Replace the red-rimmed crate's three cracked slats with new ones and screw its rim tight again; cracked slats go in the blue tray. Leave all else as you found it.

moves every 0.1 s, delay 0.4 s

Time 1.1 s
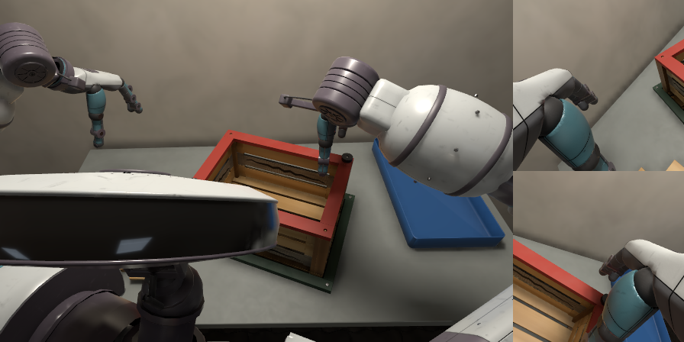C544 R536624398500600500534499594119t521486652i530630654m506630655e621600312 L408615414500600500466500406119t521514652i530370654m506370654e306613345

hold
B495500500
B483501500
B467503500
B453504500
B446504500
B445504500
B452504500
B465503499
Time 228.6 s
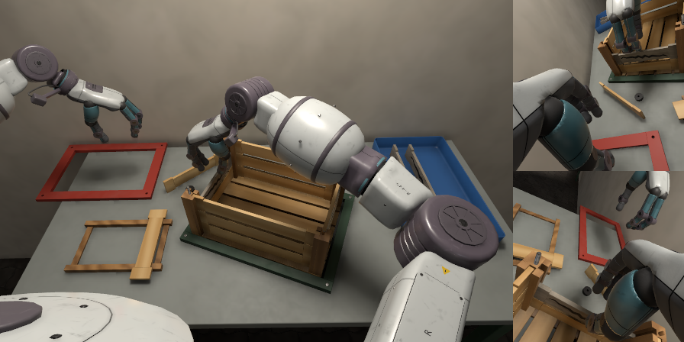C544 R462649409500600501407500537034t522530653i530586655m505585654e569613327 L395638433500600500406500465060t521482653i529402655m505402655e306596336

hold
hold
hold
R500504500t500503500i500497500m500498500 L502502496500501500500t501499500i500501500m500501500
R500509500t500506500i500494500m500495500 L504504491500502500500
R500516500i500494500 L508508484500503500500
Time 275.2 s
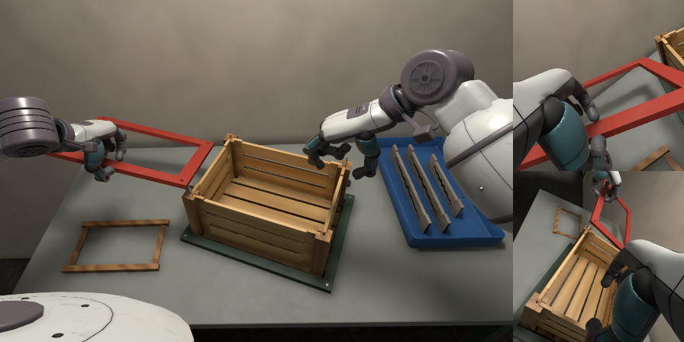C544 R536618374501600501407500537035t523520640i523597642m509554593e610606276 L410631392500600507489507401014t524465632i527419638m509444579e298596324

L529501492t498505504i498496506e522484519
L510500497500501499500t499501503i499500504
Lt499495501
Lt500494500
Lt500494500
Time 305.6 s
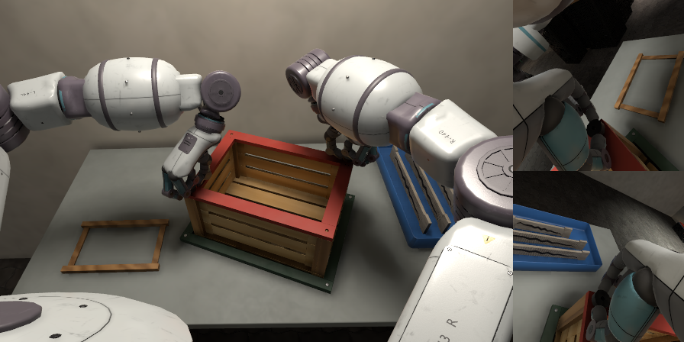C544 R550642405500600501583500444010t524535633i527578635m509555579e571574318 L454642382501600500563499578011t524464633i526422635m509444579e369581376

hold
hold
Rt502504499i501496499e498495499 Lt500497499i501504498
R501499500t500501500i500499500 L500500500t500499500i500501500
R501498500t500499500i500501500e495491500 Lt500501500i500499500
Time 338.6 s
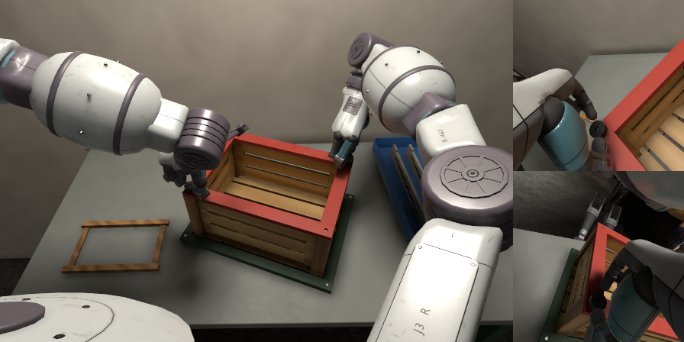C544 R549640407500600500446500416018t524531633i525585635m509554593e568584324 L452640383500600500579500439019t524469633i525414635m509446593e369546360

R500502501500502501500t500502499i500497498m500500499 L499502501500502500500t500500499i500501500
R500502501500512501500t500508498i501494497m500500496 L500502501500512500500t500494499i500504498m500500497
R501502501500525500500t501511497i502491496e517500489 L501501501500525500500t500490497i501507496m500501496
R502501501500541500500m500500496e529496477 L500499501500541499500t501490497i502508496e457513490
R502501501500553500500t502509498i502490497m500500496 L499499501500553499500t501490497i502509496m500500496
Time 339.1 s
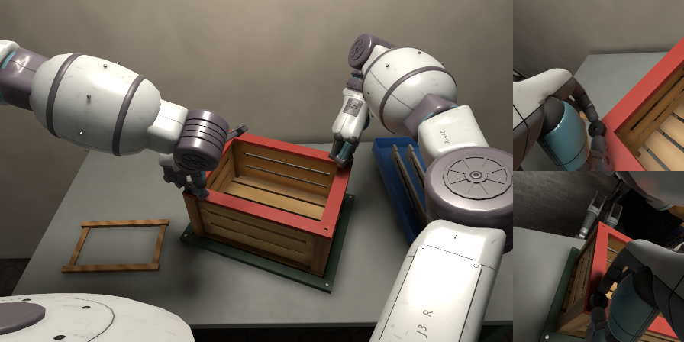C544 R549641407500600501446501416014t524532633i526578636m509554593e568585324 L452641383500600500579500439014t524468633i526421636m509446593e368547360

R502501501500557501500i501490496m500500496e547491456 L499500501501556499500m500500496
R502500500500555502500t502509497m500500496 L500499501501555499500m500500496
R502501500501551502500m500500496e539484451 L500499501500552498500m500500496
R501501500501549501500 L500499501500549498500t501491497i501510496m500500496e452519471
R501501499501546501500m500500496 L500499501500545498500e469496469
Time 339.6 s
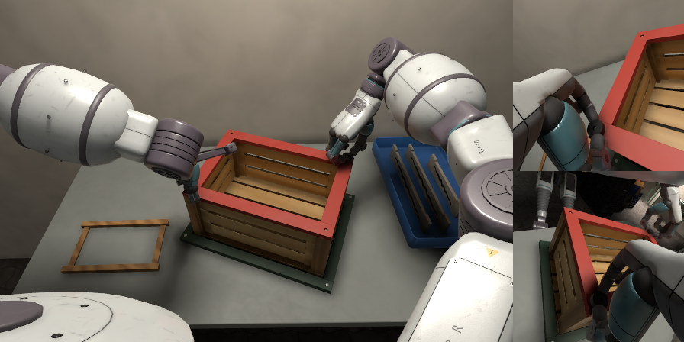C544 R549641408501600500410501456010t524535632i527577634m509554587e579584315 L452642384500600499536499407010t524464632i527422634m509446589e353551357

R501501498501540501500 L501499500500539498500m500500496e481487473
R501501498501534501500 L501499501500534498500e488493482
R501501499501532501500m500501498 L501499502500531498500
R500501499501530500500 L501499502500529499500m500498499
R500501499501527500500e488463488 L501499501500526499500
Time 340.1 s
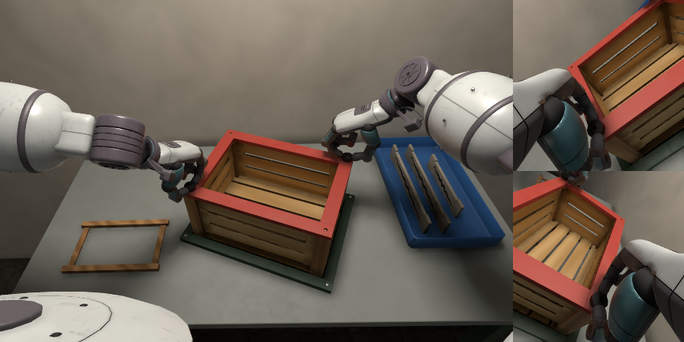C544 R550641408501600499410501544010t524536633i526577635m509554581e595574292 L452642384499600500448500415009t524464633i526422635m509446582e328560345

R499502499501524500500 L501499501499524499500
R499501499500523500500 L501499502499523499500
R499501499500522499500e481471497 L501499501500522500500
R500502499500522499500e491486497 L501499501500522500500
R500502499500523499500e499496497 L502499501499523500500
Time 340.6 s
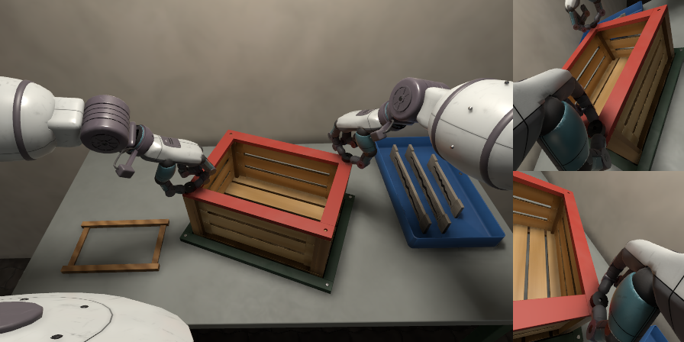C544 R551641408499600500447500585010t524536633i526577635m509555578e594558282 L453642384500600501411500455010t524464633i526422635m509444579e323562341

R500502499500524500500e499498500 L502500501499524500500
R499502499500525500500e497497502 L501500500499524500500
R499502499500525499500e495497504 L501500500499524500500
R499502499500526499500e496501507 L502500500499525501500
R499502499499531499500e499509512 L502500500500531501500
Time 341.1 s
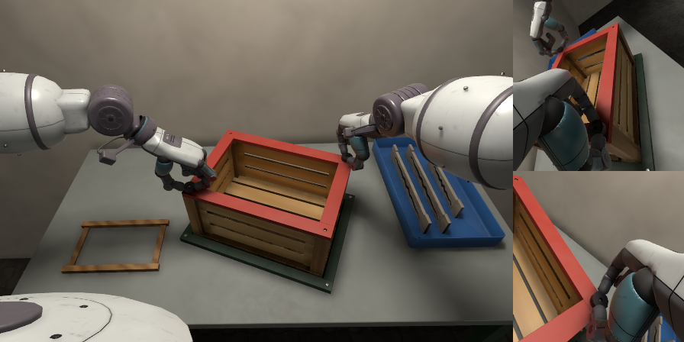C544 R551641407499600500485500599010t524536633i526577635m509556578e588547280 L453642384501600501400501494011t525464633i526423635m509444579e323571346

R499502499499538499500e501519519 L502500499500539501500
R499502499500543499500e497522526 L502500499499544501500
R499502499500549499500e485515534 L502500499499548501500
R499502500499553499500e475511541 L501500499499552502500
R498502500499555499500e469512545 L501500499500555502500
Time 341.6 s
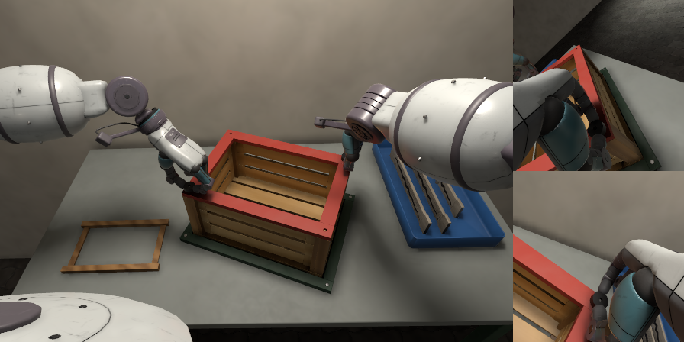C544 R551641407499600500532500595010t524536633i526578635m509556578e588548282 L453642384501600501409500540011t525464633i526423635m509444579e329576354

R498502500499555499500 L501500498500556502500
R498502500498557499500e459508544 L501500498500557502500
R498502501498559499500 L500500498500559502500
R498502501498552499500e465513535 L500500498500552502500
R499502501498540499500 L500500499501540503500
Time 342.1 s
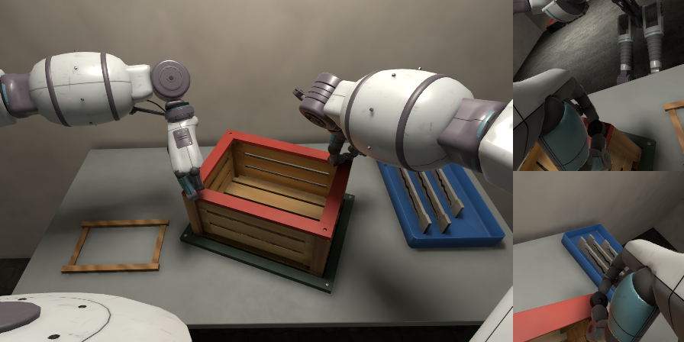C544 R551641406498600501594501535010t524536633i526577635m509556578e581556298 L454642384502600501473499596011t524464633i526422635m509444579e350577367

R499501501498524499500 L500500499501524503500
L500500500501510502500
hold
R500501500500500500500
hold
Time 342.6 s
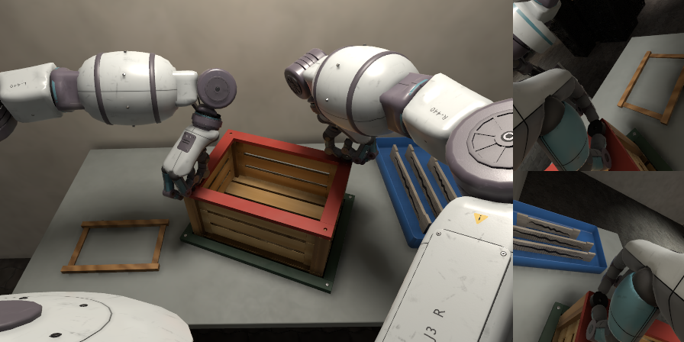C544 R550641406499600501585501447010t524536633i526577635m509556578e565562317 L454642383502600500560499580011t525464633i526423635m509444579e368576374

Rt502508497i502491496 Li501508497
Rt501503499i501496498 L500499500t500496499i501504499
Rt499500500i500500501 Lt500501500i500501500
R501500500t500499500i500501500 L500499500i500500499
R501499500t500499500 L500498500i500499499
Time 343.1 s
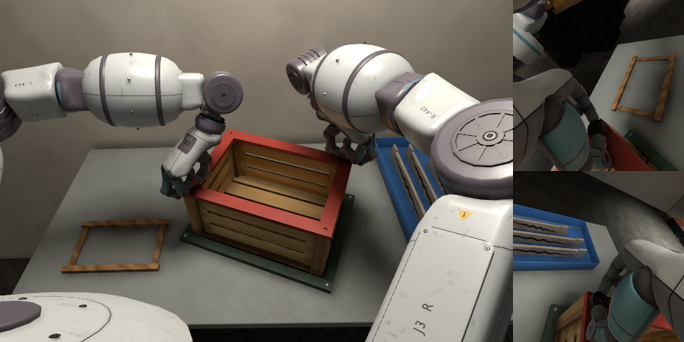C544 R550641406500600500580501440010t524536633i526577635m509556578e564563318 L453642383501600500567499575011t525464633i526422635m509444579e370575375

R501499500500492500500t500499499i500501499 L501498500500492500500t500501499
R501499500500480500500t500498500i499502500 L501498500500480500500t500502500i500498500e491503498
R502499500500464500500t500494500i499507500m500499502e518486479 L501499501500463500500t500506500i499494500m500501502
R501499500501450500500t500493500m500499507 L500499501500450500500i499492500m500501507
R501498499501442500500t500495500m500498509e538487460 L500499502500442499500t500502500i499495500m500502509
R501499499501439501500t500500501m500499509e543492455 L500499502500440499500m500501509
R502499500501439501500t500503501m499500507 L500499502499439499500m500500507
